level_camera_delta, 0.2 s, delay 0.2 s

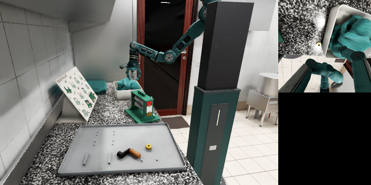R -44 340 1264, -2 97 26, 10 -25 96, 42, tips 0 29 106, 26 15 153, -25 15 153. Base. Camera 1358, 0 33 94, 100 -1 0

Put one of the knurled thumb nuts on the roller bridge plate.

R541543500530477497499t500500499i499500500m500501500 B500500500
